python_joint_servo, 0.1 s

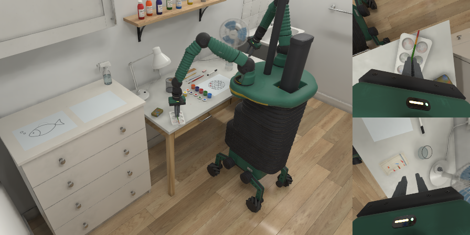R joints 15 19 -8 131 49 13 24, 455 -320 194, 37 -2 -93, 93 -3 37, 29. L joints 42 55 -14 102 27 26 77, 320 543 32, 0 0 -100, 47 88 0, 4. Torso joints 657. Base. Camera -928 1501 1230, 63 -48 -61, -61 -79 -1
right.servo_j([0.266, 0.337, -0.132, 2.292, 0.855, 0.225, 0.413])
right.gripper.move(0.029)
left.servo_j([0.728, 0.958, -0.250, 1.781, 0.469, 0.462, 1.351])
left.gripper.move(0.004)
torso.move(0.657)
base.move(0.000, 0.000, 0.000)

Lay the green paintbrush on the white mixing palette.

left.servo_j([0.738, 0.975, -0.238, 1.779, 0.478, 0.440, 1.342])
left.gripper.move(0.001)
